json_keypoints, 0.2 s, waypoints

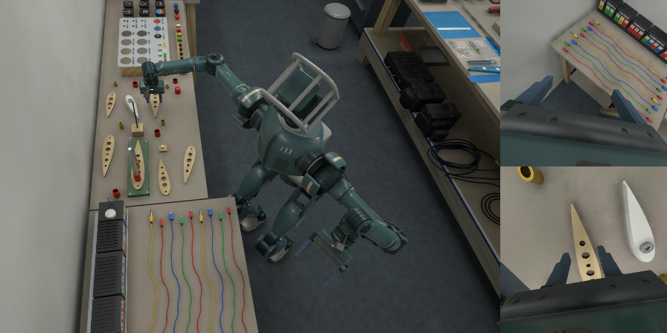R 267 -680 49, -5 -9 -99, 85 -53 0, 51. L 361 439 305, 67 0 -74, 0 -100 0, 110. Base. Camera 838 532 1357, -44 -39 -81, -76 64 11
{"right": {"points": [273.2, -669.2, 168.6, 236.7, -661.3, 49.2, 296.9, -698.8, 49.4]}, "left": {"points": [280.6, 439.1, 393.5, 361.4, 374.2, 304.6, 361.3, 504.2, 304.8]}, "base": [0.0, 0.0, 0.000]}

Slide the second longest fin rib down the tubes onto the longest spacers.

{"right": {"points": [272.5, -669.9, 140.4, 236.8, -661.2, 20.8, 296.9, -698.7, 21.2]}, "left": {"points": [280.8, 439.0, 393.4, 361.6, 374.1, 304.5, 361.6, 504.1, 304.7]}}
